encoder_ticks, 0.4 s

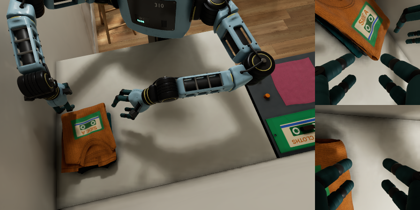R joints 118 32 -123 77 -68 92 5, 529 -251 113, -12 -21 -97, -85 -49 21, 43, tips 19 -30 131, 19 30 131, -19 30 131, -19 -30 131. L joints 82 46 -83 110 -86 39 -47, 499 -17 123, 26 -77 -59, -39 -64 66, 36, tips 19 26 131, 19 -26 131, -19 -26 131, -19 26 131. Torso joints 558. Base. Camera 675 207 754, -33 -13 -93, -28 96 -4
3395,2412,646,2927,1270,3100,2110,43,19,-30,131,19,30,131,-19,30,131,-19,-30,131,2986,2568,1098,3301,1075,2497,1516,36,19,26,131,19,-26,131,-19,-26,131,-19,26,131,558,0,0,2048

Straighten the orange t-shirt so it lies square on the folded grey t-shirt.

3395,2412,646,2926,1270,3101,2108,43,19,-30,132,19,29,131,-19,30,132,-19,-29,131,2932,2618,1113,3282,1107,2426,1564,36,19,27,132,19,-26,132,-19,-26,132,-19,26,132,558,0,0,2048
